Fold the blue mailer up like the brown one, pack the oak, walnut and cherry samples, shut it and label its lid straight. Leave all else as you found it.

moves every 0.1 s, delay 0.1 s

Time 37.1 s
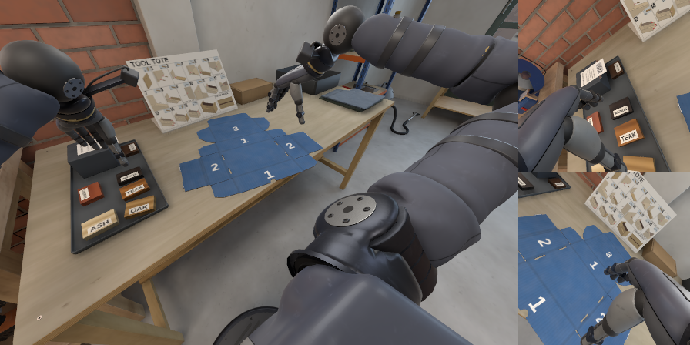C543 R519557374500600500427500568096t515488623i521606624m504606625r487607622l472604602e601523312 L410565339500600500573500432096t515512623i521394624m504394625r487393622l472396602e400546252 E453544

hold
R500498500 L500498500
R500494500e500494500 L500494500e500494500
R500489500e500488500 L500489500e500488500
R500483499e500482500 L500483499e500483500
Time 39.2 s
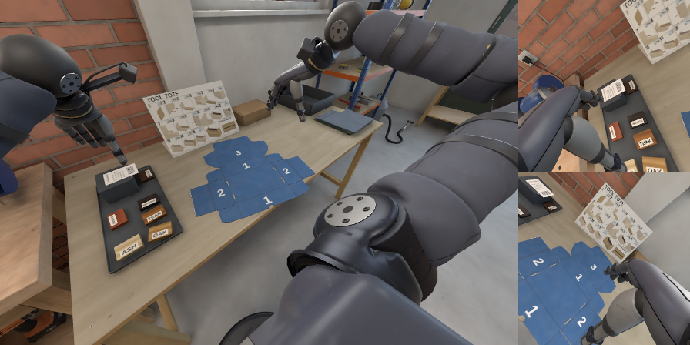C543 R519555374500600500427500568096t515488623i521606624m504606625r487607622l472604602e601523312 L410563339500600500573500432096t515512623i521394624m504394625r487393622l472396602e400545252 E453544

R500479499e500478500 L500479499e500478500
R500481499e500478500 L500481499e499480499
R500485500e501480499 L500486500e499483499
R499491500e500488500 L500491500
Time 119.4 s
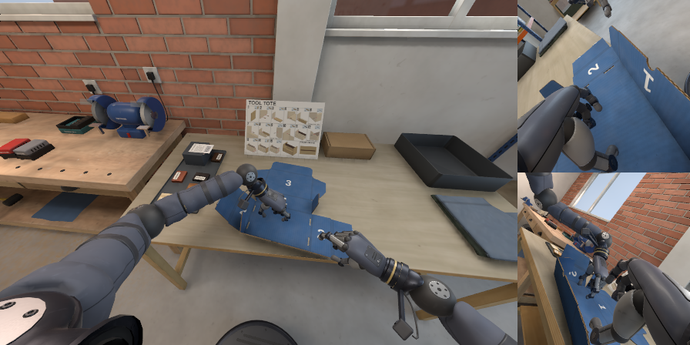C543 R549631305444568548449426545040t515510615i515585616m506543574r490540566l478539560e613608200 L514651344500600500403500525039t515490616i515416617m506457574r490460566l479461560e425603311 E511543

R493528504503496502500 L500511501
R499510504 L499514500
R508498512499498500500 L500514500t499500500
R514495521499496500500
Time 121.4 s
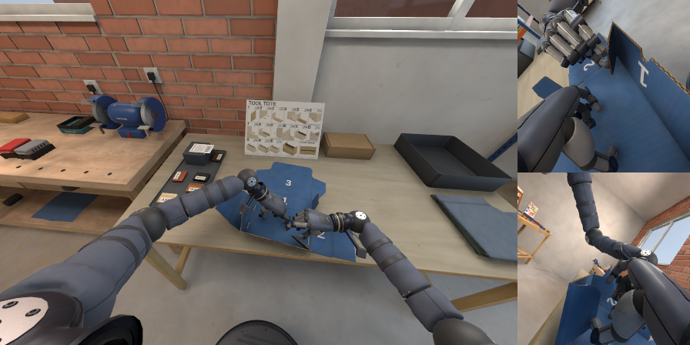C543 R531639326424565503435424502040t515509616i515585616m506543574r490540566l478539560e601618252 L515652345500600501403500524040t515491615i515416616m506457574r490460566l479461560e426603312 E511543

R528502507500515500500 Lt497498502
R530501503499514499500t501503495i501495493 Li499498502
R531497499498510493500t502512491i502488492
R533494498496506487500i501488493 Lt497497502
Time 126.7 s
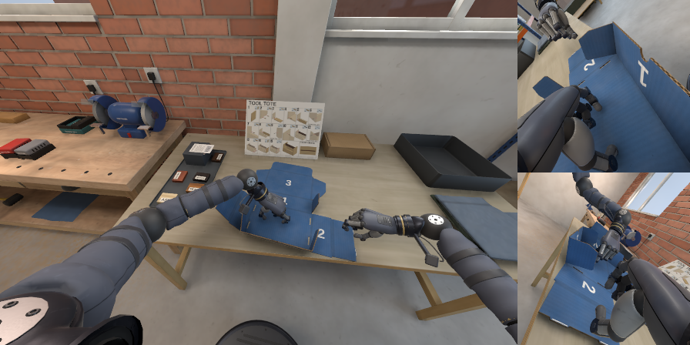C543 R580643325458589514415455528017t517525607i517569607m506544574r490540566l479539560e623600238 L515652345501600501403500524039t515490615i515415616m506457574r490460566l479461560e426603311 E511543

R508517501495500487500 L500514500i499497500
R507517501495500487500 Lt496497501
R506518501496500487500
R504515502497500491500 Li500497501
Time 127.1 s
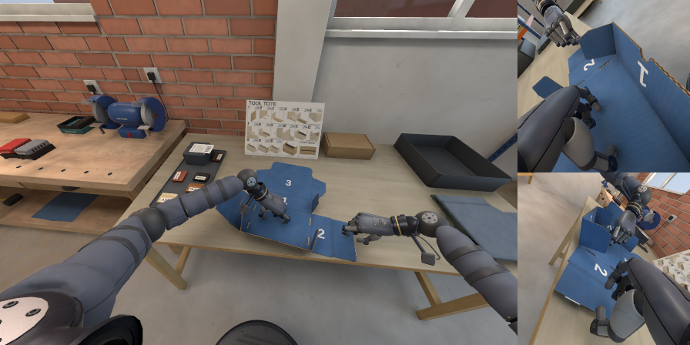C543 R583650324476597508408475530017t517525607i517569607m506544574r490540566l479539560e624598240 L515652345500600501403500524039t515490615i515415616m506457574r490460566l479461560e426603312 E511543

R502511502e501498502
R500509502
R500508503 Li500497502
R500506503
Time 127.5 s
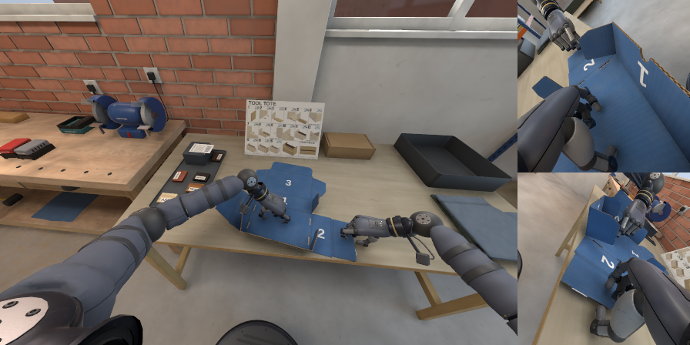C543 R583653324479598507407478531017t517525607i517569607m506544574r490540566l479539560e624598241 L515652345500600501403500524039t515491615i515415616m506457574r490460566l479461560e426603312 E511543

Li500497502
L499514501
Lt497495501
hold
R498503503t499499499
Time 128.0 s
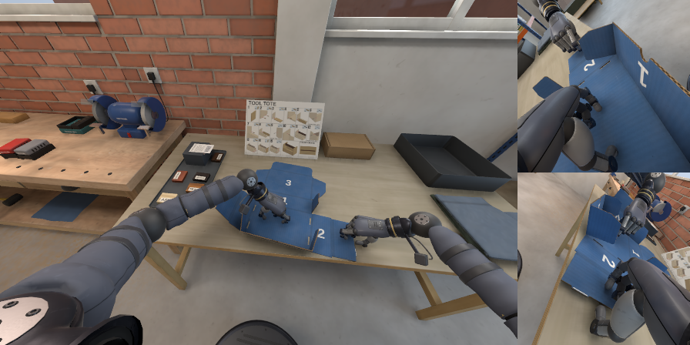C543 R583654324479598507407478531017t517525607i517569607m506544574r490540566l479539560e624598241 L515652345501600501403501524039t515491615i515416616m506457574r490460566l479461560e426603312 E511543

R495502504
R493502504
R494503504
R496503504
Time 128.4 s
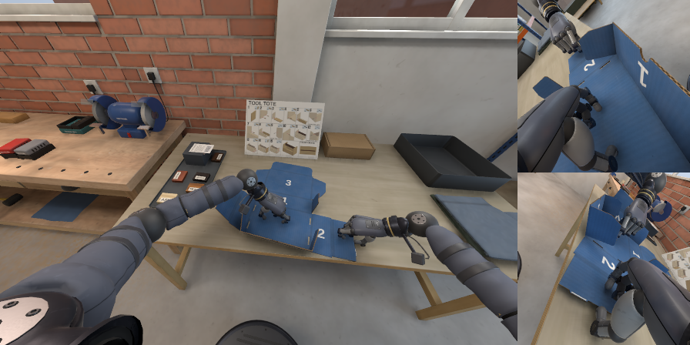C543 R581654325479598507407478531019t516523606i517569607m506544574r490540566l479539560e624598242 L515652345501600501403501524039t515491615i515416616m506457574r490460566l479461560e426603312 E511543

R497502503500500501500t500501500 Li501497501
R498498503501500504500
R498494503502500507500t500502500
R499492502502500509500 Lt497495501
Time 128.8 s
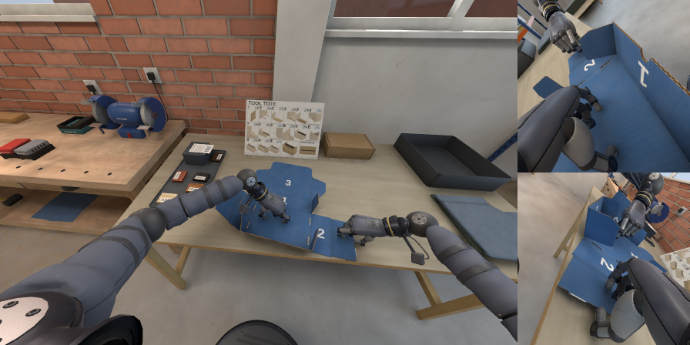C543 R581652325475596509409474531019t517523607i517569607m506544574r490540566l479539560e623599241 L515652345501600501403500524039t515491615i515416616m506457574r490460566l479461560e426603312 E511543

R499492502502500509500t500503500
R498491503503500509500
R498490503503499509500
R497490503503499510500
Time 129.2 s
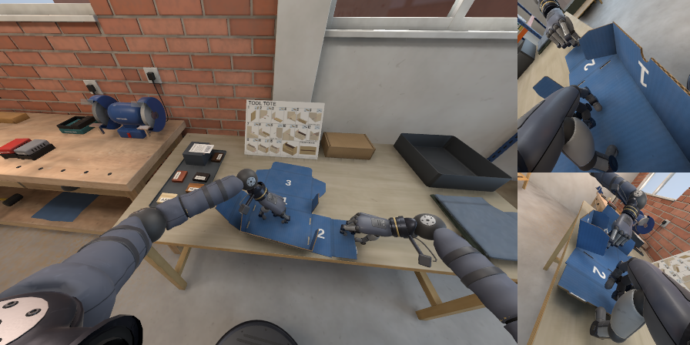C543 R580647325463592513412461529019t516523607i517569607m506544574r490540566l479539560e623600239 L515652345501600501403500524039t515490615i515415616m506457574r490460566l479461560e426603312 E511543

R497489503503500510500t501503499
R496489503503500510500t501504499 Li500498501
R495488504503500510500
R494487504502500509500 Lt497495501
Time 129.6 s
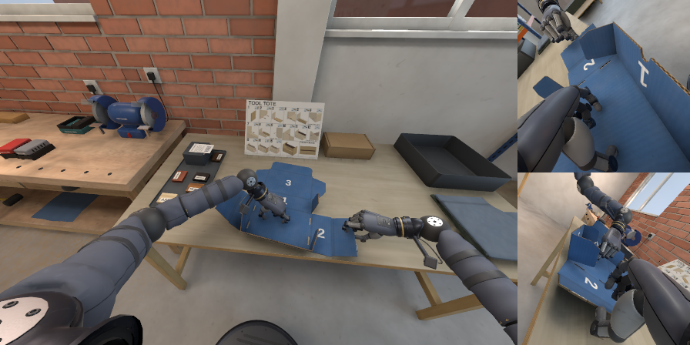C543 R579642326451585517419448527018t517524606i517569607m506544574r490540566l479539560e622602238 L515652345501600501403500524039t515490615i515415616m506457574r490460566l479461560e426603312 E511543

R492486504501500507500
R490485505501500506500
R489485505501499505500e501498501
R486485506
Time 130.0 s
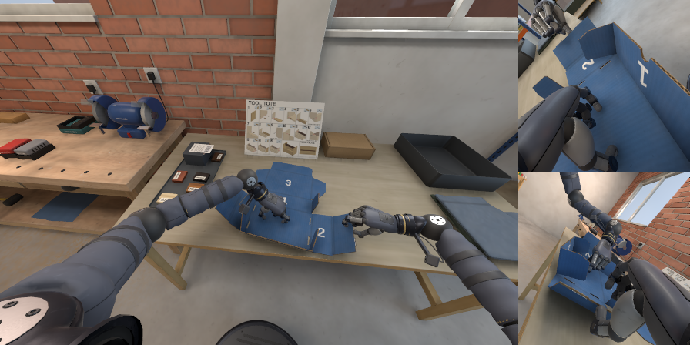C543 R575634327444581519424441525017t517525606i517569607m506544574r490540566l479539560e622602238 L515652345501600501403500524039t515490615i515415616m506457574r490460566l479461560e426603312 E511543

R483485507500500501500
R480484509
R477485509
R474486510
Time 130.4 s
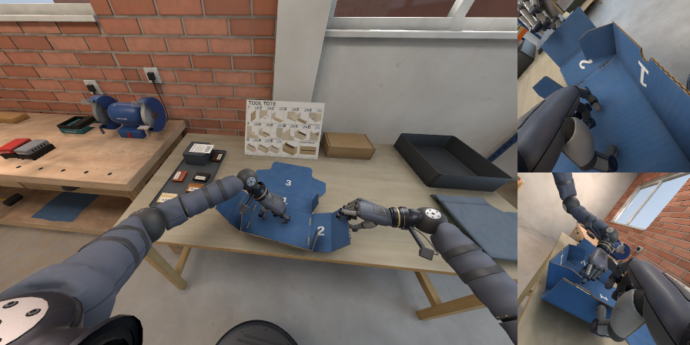C543 R567627329443580519424440525016t517526606i517569607m506544574r490540566l479539560e622601240 L515652345501600501403500524039t515490615i515415616m506457574r490460566l479461560e426603312 E511543

R472487511 Lt497494501
R470488512t500500501 Li500498501
R468491512e494502515
R466494512e492503516
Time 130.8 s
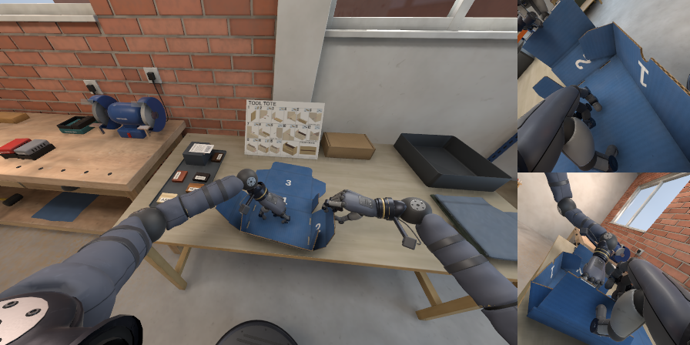C543 R553622333443580519424440525016t517526606i517569607m506544574r490540566l479539560e619602246 L515652345501600501403500524039t515490615i515415616m506457574r490460566l479461560e426603312 E511543

R465496513t500499500e489505517
R464500513e487507518
R468502512e488507516 Li499499502
R491501505e497502505
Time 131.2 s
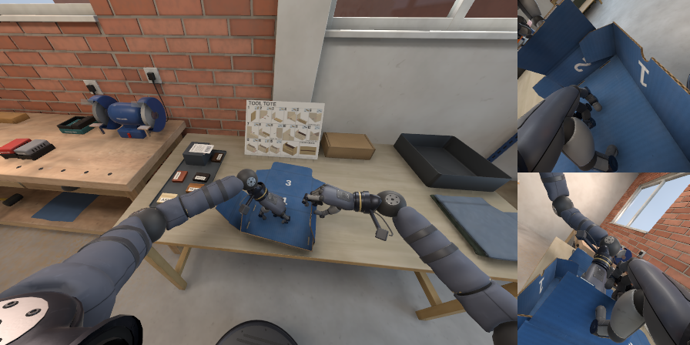C543 R538620337443580519424440525017t517525607i517569607m506544574r490540566l479539560e615605253 L515652345501600501403500524039t515490615i515415616m506457574r490460566l479461560e426603311 E511543

R516499498e507496492
R530500495t499500500
R531504494
R529507495 Li500499501
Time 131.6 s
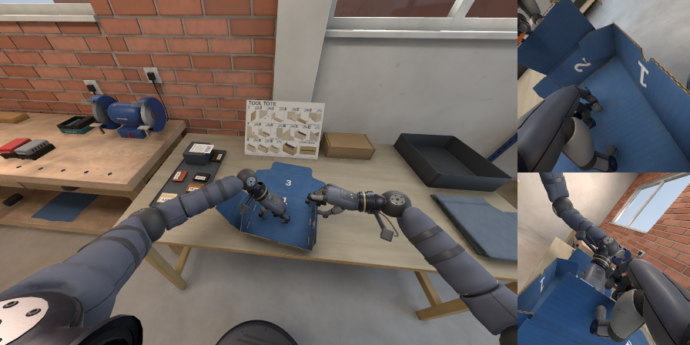C543 R547620335443580519424440525017t517525606i517569607m506544574r490540566l479539560e618603249 L515652345501600501403501524038t514489615i515416617m506457574r490460566l479461560e426603312 E511543

R529506495 Li500498501
R535495493
R537485494500500499500i500496500 Lt500497502i500498501
R525489508501502493500t501504499i501496499m500500499r500500499l500500499 Lt500498502
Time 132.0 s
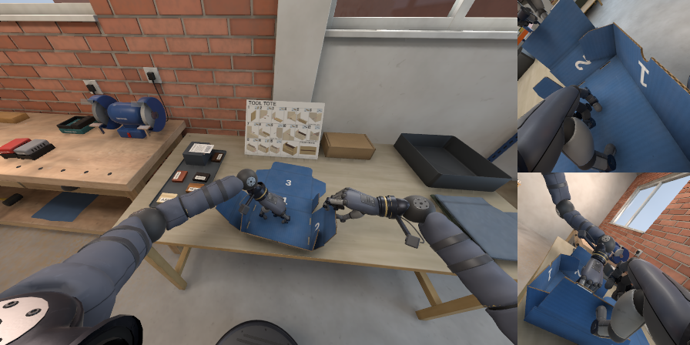C543 R561618331444580520424440525017t516525606i517569607m506544574r490540566l479539560e622599242 L515652345501600501403501524036t513488615i515416617m506457574r490460566l479461560e426603311 E511543

R508499524502503486500t502511496i502491496m500500497r500500497l500500498e504486517
R499505533503504483500t502518493i502486493l500500497e500488525 Li500497501
R498505534504504483500t500500501i499501502m500500501r500500501l500500501 Lt501498501
R498506533504504483500t500497502i500501503m500500501r500500501l500500501 Lt501499501
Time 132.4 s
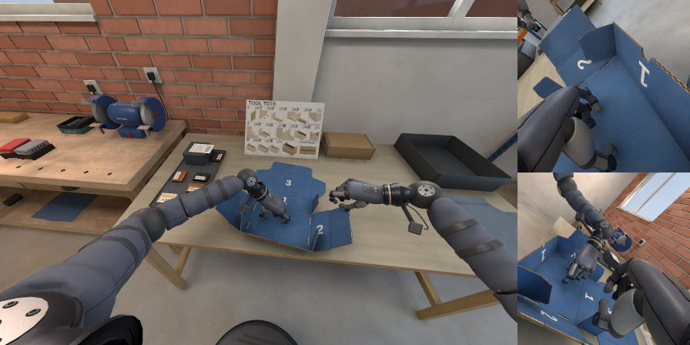C543 R564618342464590526414457527000t518538602i519557603m506543572r490540564l479539558e623595251 L515652345501600501403501525036t514488615i515416616m506457574r490460566l479461560e426603311 E511543

R499506533503505482500t499490504i498508504m500500502r500500502
R499506533503505482500m500500501l500500501 Lt501500501
R498506533504505482500i499503501 Li499497501
R497510533504505482500 Lt501500501
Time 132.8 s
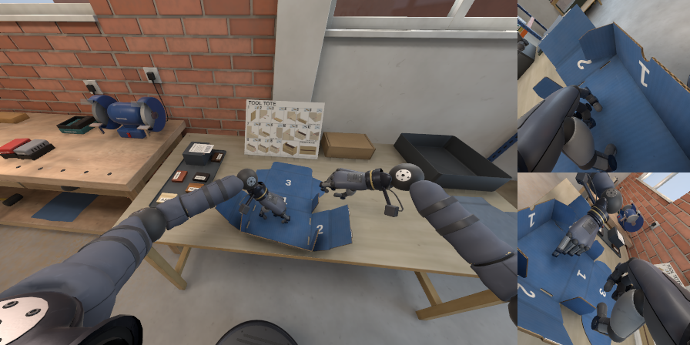C543 R564620355491594532407480532011t517528606i518565607m506543574r490540566l479539559e619591263 L515652345501600501403501525037t514489615i515416616m506457574r490460566l479461560e426603311 E511543

R496516532504504484500
R492529526503503488500 Lt502500501
R489538518502502492500 Lt502501501i499496501
R492529509
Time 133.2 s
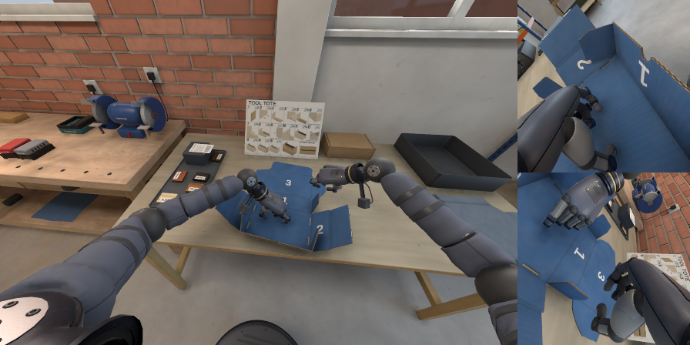C543 R561631366510593536407496535012t517528606i517565608m506543574r490540566l479539560e612593271 L515652345501600501403501525037t514489614i515416616m506457574r490460566l479461560e426603311 E511543

R497512503
hold
hold
Lt503501502
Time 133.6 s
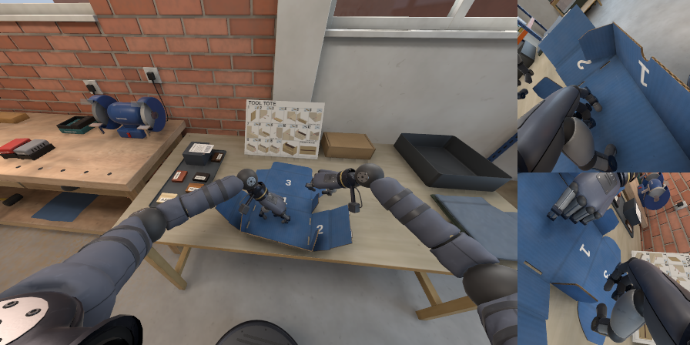C543 R560633366511593536407497536012t517528606i517565608m506543574r490540566l479539560e611594272 L515652345501600501403501525037t514489614i515416616m506457574r490460566l479461560e426603311 E511543

Lt503501501
R501502503 Li498495502
R502503504
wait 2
R500503502 Lt504501501
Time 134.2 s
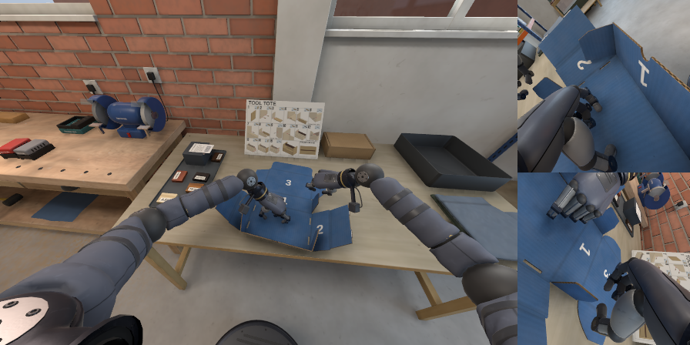C543 R561634367510593536407497536012t517528606i517565608m506543574r490540566l479539560e611594272 L515652345502600501403502525037t514489614i515417616m506457574r490460566l479461560e426603311 E511543

R500510502
R501518502 Li498494502
R501522502
R501521502
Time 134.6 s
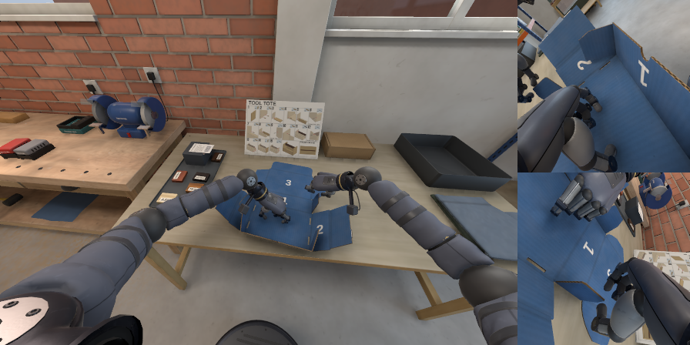C543 R561639367510593536407497536012t517528606i517565608m506543574r490540566l479539560e610596271 L515652345502600501403502525037t514489614i515417616m506457574r490460566l479461560e426603311 E511543

R500513502 Li498493502
R501506501
Lt505501501
Rt500504500i500496500
Ri500495500
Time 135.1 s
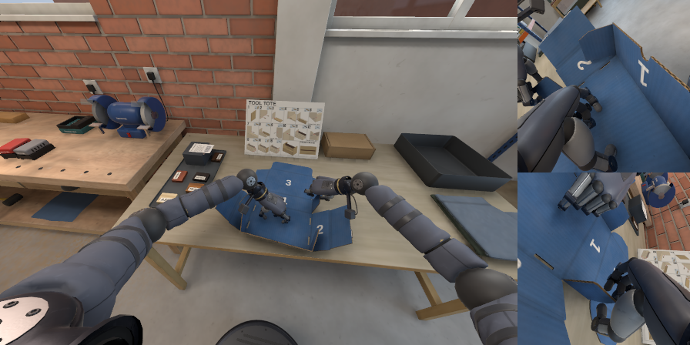C543 R561642367510593536407497536012t517528606i517565608m506543574r490540566l479539560e609597271 L515652345502600501403502526037t514489614i515417616m506457574r490460566l479461560e426603311 E511543

Ri501495500 Li498492502
Rt501503500i501495500
Rt500502500i500495500
Rt500502500i500495500
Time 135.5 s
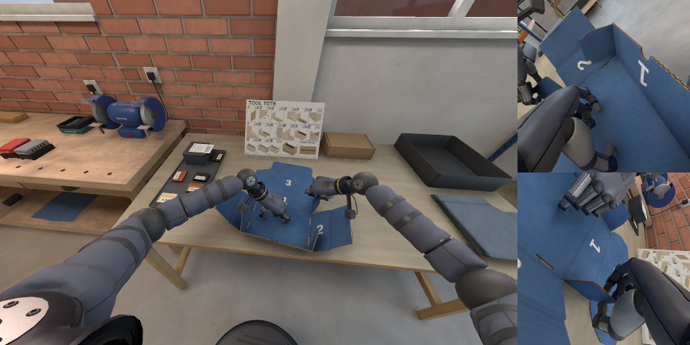C543 R561642367510593536407497536004t518533606i518559608m506543574r490540566l479539560e609597271 L515652345502600501403502526037t515489614i515416616m506457574r490460566l479461560e426603311 E511543

Rt500502500i501495500
Rt500503500i501495499
Rt500503500i501495499 Lt505501501
R500502502t500501500i500497500 Li498491502
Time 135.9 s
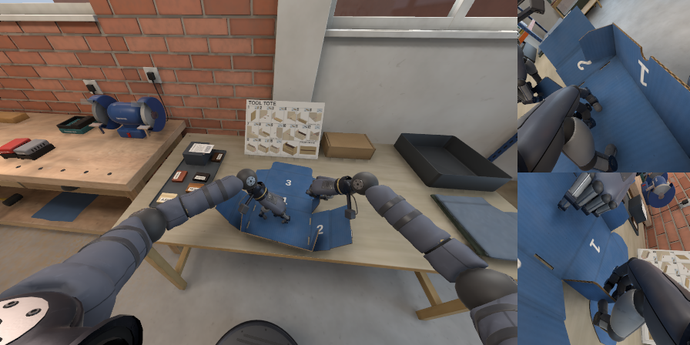C543 R561642367510593536407497536000t517535606i519553608m506543574r490540566l479539560e609597271 L515652345502600501403502526037t515489614i515416616m506457574r490460566l479461560e426603311 E511543

R500501501t500503498i500496498m500500499l500501499
R498497497t501511493i502490493m500500497r500500497l501501498 Lt505502501
R496493492t503519488i504484487l501500497 Li498491501
R495492488t503519487i504483486m500500497l501500497e509495493
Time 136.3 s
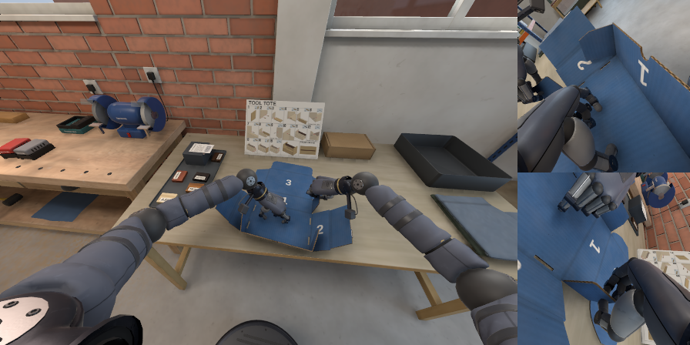C543 R560641365510593537407497536000t517536606i519552608m507544572r490540564l479539558e610597270 L515652344502600501403502526037t515489614i515416617m506457574r490460566l479461560e426603311 E511543

R495493486t503520487i505481485m500500497r500500497 Lt504502501
R495494485m500500497l500500498 Lt503502501
R494494484m500500497r500500497l500500498 Lt501503501i498497501
R493495484i505481484m500500497r500500497l500500498 Lt500503501i499500501
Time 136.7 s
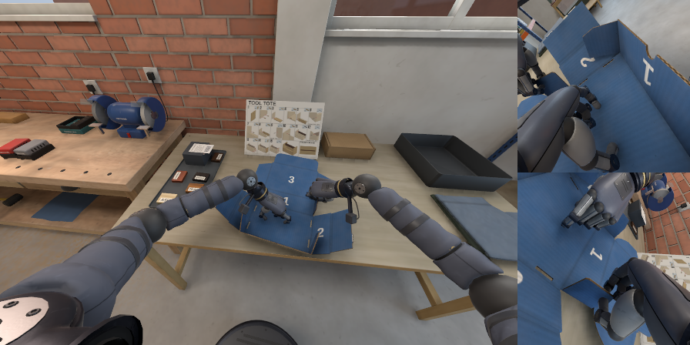C543 R558639359511592537407497536000t518538606i519551608m507544569r491540561l479539555e613596266 L515652344502600501403502525040t518488613i514409616m506457574r490460566l479461560e426603311 E511543

R492498483t503521486i505480483m500500497l500501498 Lt499503501i499502501
R492501483m500500497r499501497l500501498 Li499503502
R493504482 Lt498503502i499505502
R493507483m500500497l500501498 Li500506502
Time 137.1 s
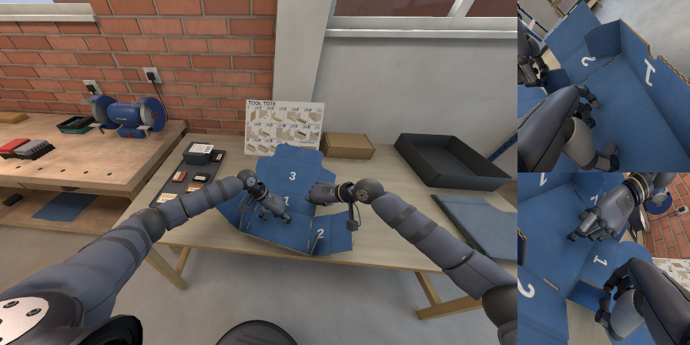C543 R555637353511592537407496536000t516538606i519551609m507544565r490541558l479540553e616596262 L515652344502600500403502525041t517489613i514409616m506457574r490460566l479461560e426603311 E511543

R493510483 Lt498502501i500506501
R494513484t504521487m500501498r500501499l500501499 Lt498502501i501507501
R495516485 Lt497502501i501508501
R496518486 Li501509501
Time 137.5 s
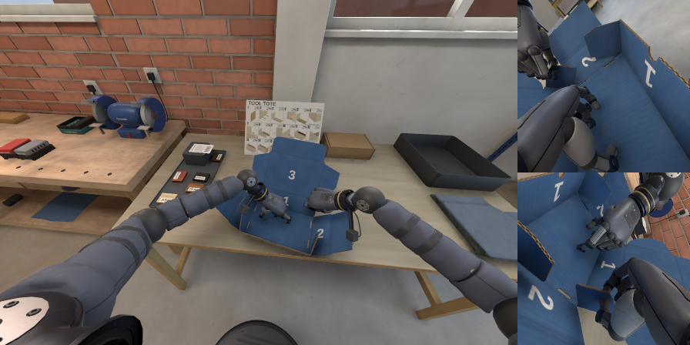C543 R552638346510592537407496536000t516538606i519551608m507545563r490541557l478541551e617597258 L516652344502600501403502525041t516490614i513410617m506457574r490460566l479461560e426604311 E511543

R497519488i505479482r500502499 Lt497501501i502510501
R498515493 Li502510501
L496511502
L496502502i501505501
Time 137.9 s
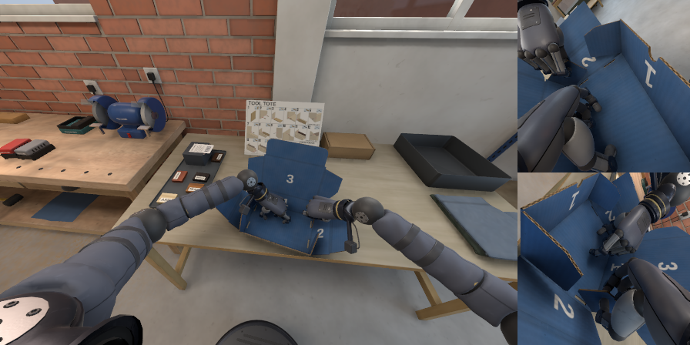C543 R551642342510592537407496536000t516538606i519551608m507545562r490543556l478542551e618599256 L516652344502600501403502525037t513489614i515418616m506457574r490460566l479461560e426604311 E511543

L495492502t501498498i501504494
L495482501t503488492i501508491
L495475499t503488492
L494475498t503490494i501506496
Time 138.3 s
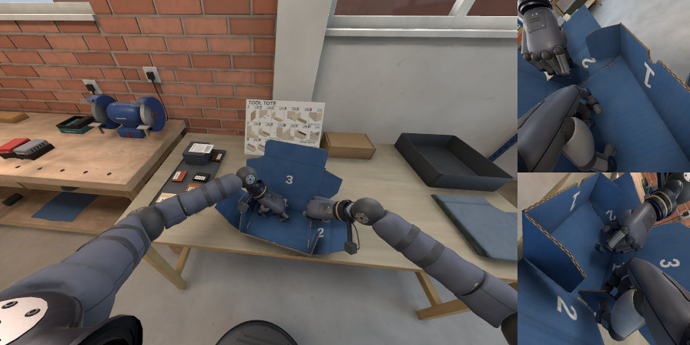C543 R551642341510593537407496536000t516538606i519551608m507545562r490543556l478542551e618598255 L514647344501600500403500525027t515483610i516426610m506457574r490460566l479461560e424601312 E511543

L494475498t502494498i501506499
R501505500 L494476499t501493500e492488505
L493477499t500497501i500501500e491488505
L489479499499498501500t500496498i501508497m500500499r500500499l500500499
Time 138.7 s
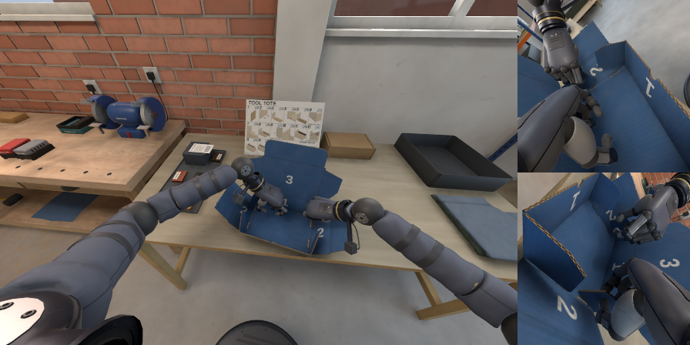C543 R551642341510592537407496536000t516538606i519551608m507545562r490543556l478542551e618599255 L511636343500600500403500525014t517474607i517432608m506457574r490460566l479461560e420596313 E511543

L486481499499497500500t500502500i500502500m500500501r500499500l501500500
R500505501 L482486500500495500500t500500499i500501500m500500501r500499500
L478491500500493500500t501493498i501506498m500500499r500500499l500499499
L476497500500492500500t500498501i500499501m500499500r500501500l500499500
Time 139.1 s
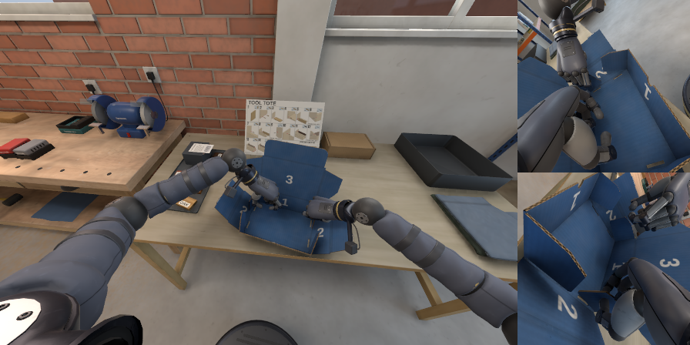C543 R551642341510592537407496536000t516538606i519551608m507545562r490543556l478542551e618598255 L504629342500600500402500519012t517473606i518435607m506457575r490459566l479461559e412593312 E511543

L475500501500492500500t500497499i500504499m500500499r500500499
L475503502499492500500t500503502i499496502m500500501r500500501l500500501
L475503502499491500500t500502501
L476503502500491500500t500502501
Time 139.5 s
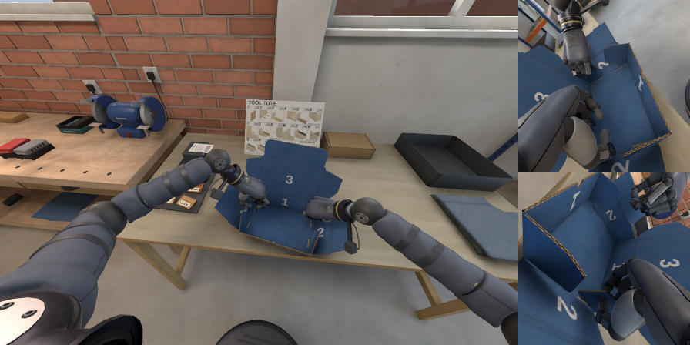C543 R551642341510592537407496536000t516538606i519551608m507545562r490543556l478542551e618598255 L493628343500600500400500507008t517470606i518436607m506457574r490460566l479460559e402592306 E511543

L477503502500492501500
Rt505521488 L486503501500495500500
hold
hold
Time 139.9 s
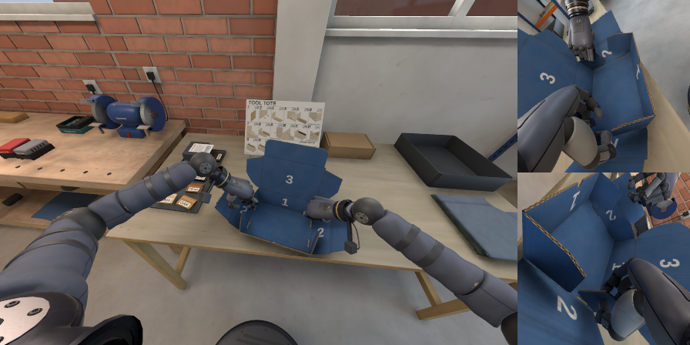C543 R551642341510592537407496536000t516538606i519551608m507545562r490543556l478542551e618598255 L486629343500600500400500497011t517472606i517434608m506457574r490460566l478460560e396591302 E511543

L501500501
hold
hold
hold
L500500500
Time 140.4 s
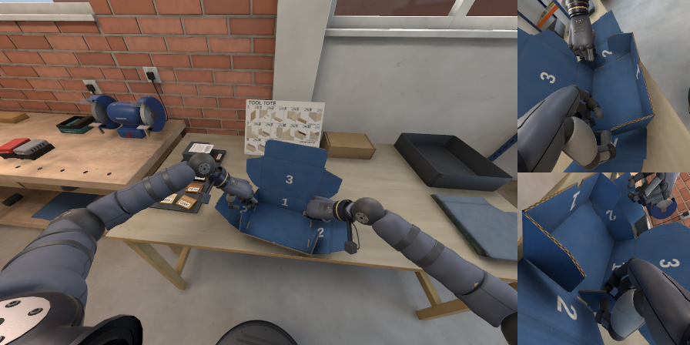C543 R551642341510592537407496536000t516538606i519551608m507545562r490543556l478542551e618598255 L486629343500600500400500497011t517472606i517434608m506457574r490460566l478460560e396591302 E511543

hold
hold
hold
R500508498 L500508500500501500500
R500511496 L500515500500502500500
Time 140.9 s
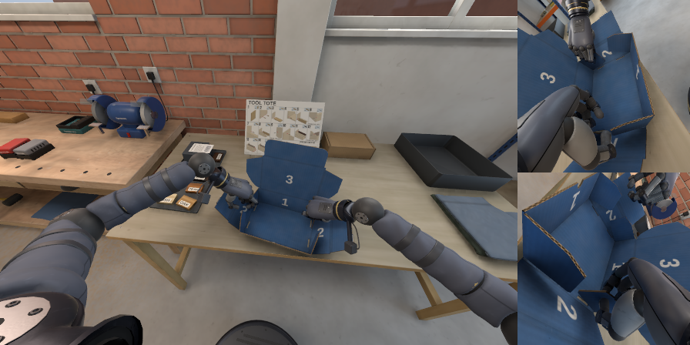C543 R551642341510592537407496536000t516538606i519551608m507545562r490543556l478542551e618599255 L485630343500600500400500498011t517472606i517434608m506457574r490460566l478460560e396591302 E511543

R499513495 L501517500500503500500
R500512495 L501516500500503500500
R500510497 L500511501
L500504501
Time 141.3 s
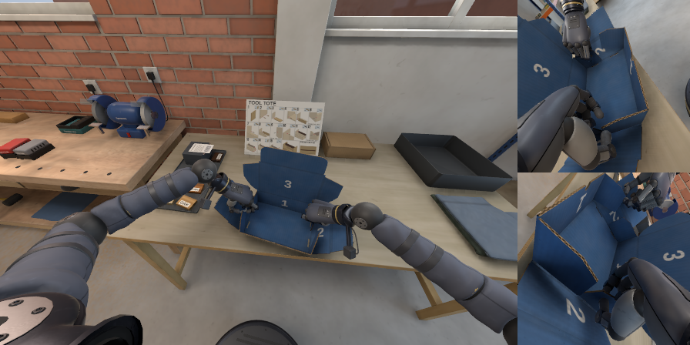C543 R550645339510592537407496536000t517538606i519551608m507545562r490543556l478542551e618599253 L485636342500600500400500501011t517472606i517434608m506457574r490460566l478460560e397594301 E511543

hold
hold
hold
L500506501
L500511501t500496500i500504500
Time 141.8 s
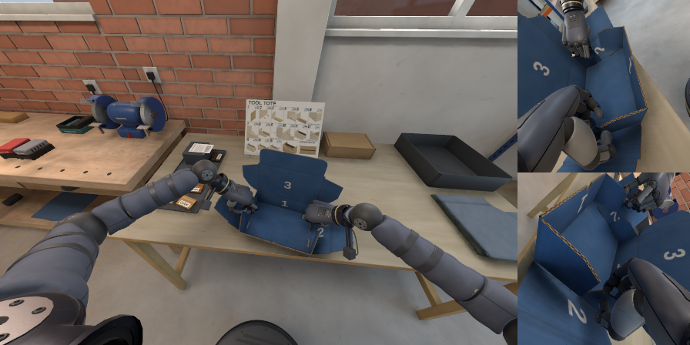C543 R550645339510592537407496536000t517538606i519551608m507545562r490543556l478542551e618600253 L486636342500600500400500501011t517472606i517434608m506457574r490460566l478460560e397594301 E511543

L501509501t500495500i501505500
Rt505521488i505479481 Li501505500
L500501500i501505500
Li500505500
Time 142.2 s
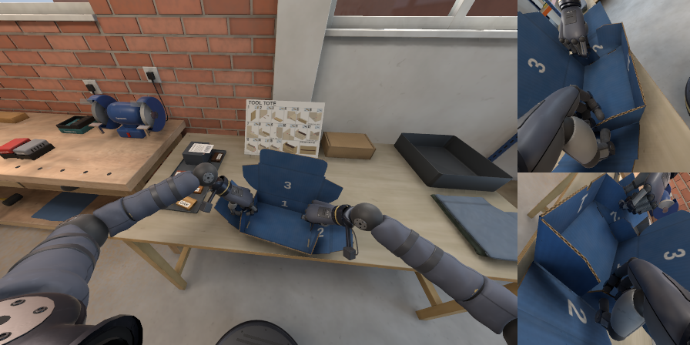C543 R550645339510592537407496536000t517537606i519551608m507545562r490543556l478542551e618600253 L486639342500600500400500501004t517467607i518439608m506457574r490460566l478460560e397595300 E511543

Lt500499500i500505500
Lt500498500i500505500
Lt500497500i501505500
Lt500497500i501505500
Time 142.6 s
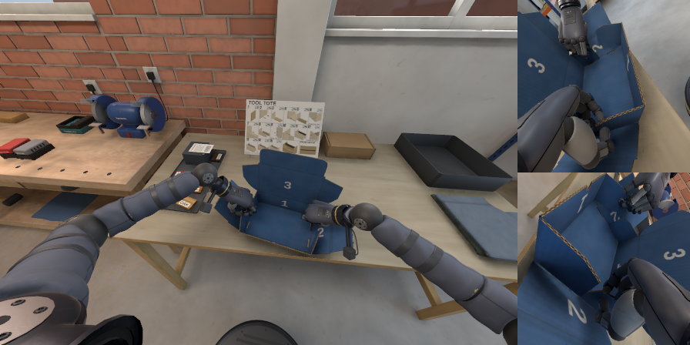C543 R550645339510592537407496536000t517537606i519551608m507545562r490543556l478542551e618600253 L485639342500600500400500501000t517465607i519445608m506457574r490460566l478460560e397595300 E511543

Lt500496500
L501501502i500502499
L503504505t500500498i500502498
L506506508t501498497i501505496m500500498r500500498l500500498
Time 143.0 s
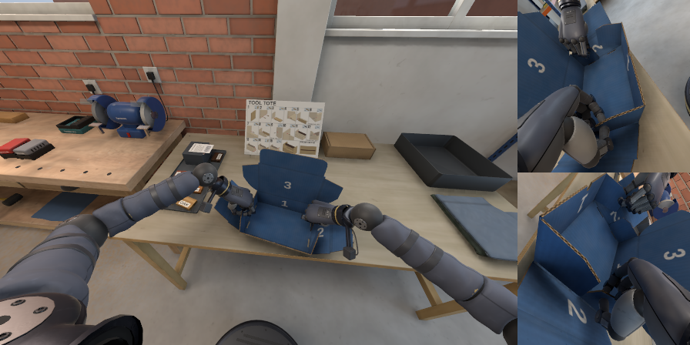C543 R550645339510592537407496536000t517537606i519551608m507545562r490543556l478542551e618600253 L486639343500600500400500501000t517463607i519447609m506457574r490460566l478460560e398595301 E511543

L507508509t501495496i501507496m500500497r500500497l501500497
L507509509i501506497m500500497
L506510509m500500497r500500497l501499497
L505511508m500500497r500500497
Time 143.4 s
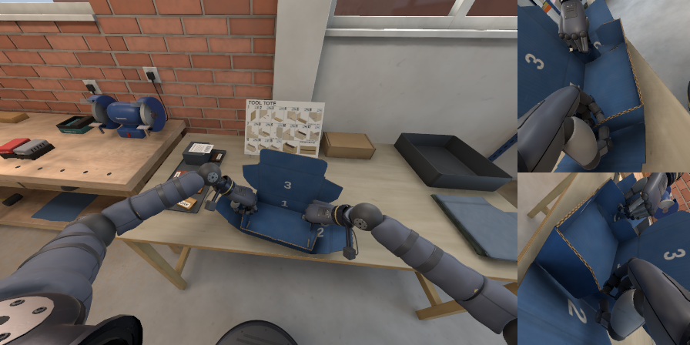C543 R550645339510592537407496536000t517537606i519551608m507545562r490543556l478542551e618600253 L488642346501600500400501501000t517464606i519449607m506456571r490460563l479460557e402597303 E511543

L504513506m500500497l500500498
L502513504m500500497r500500497l500500498
L499512503
Lm500500497r500499498l500499498
